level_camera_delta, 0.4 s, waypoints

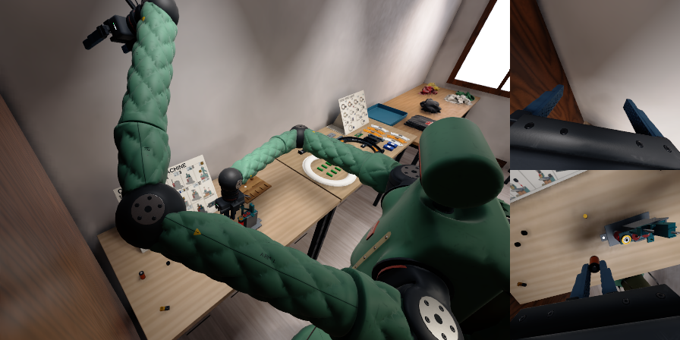R -57 775 686, -1 100 0, 79 0 62, 18. L -407 162 763, -85 47 24, 38 24 89, 110. Base. Camera 950, 4 60 80, 100 -6 0

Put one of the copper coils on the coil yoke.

R564502559500496500496 L501500502 B500500500
